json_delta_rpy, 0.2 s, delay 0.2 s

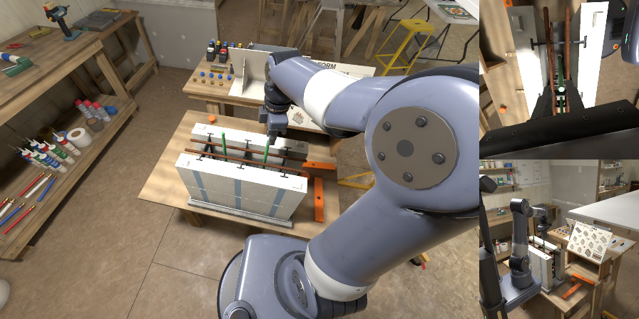R 415 161 454, 0 -1 -100, -97 -25 1, 26. Base. Head 13 56. Camera 10 170 908, 55 12 -83, 22 -97 0

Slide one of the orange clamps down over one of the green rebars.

{"arm": {"position": {"x": 6.0, "y": -19.8, "z": 2.7}, "rotation": {"roll": 0.0, "pitch": -0.1, "yaw": 2.3}, "grip": 0.56}}
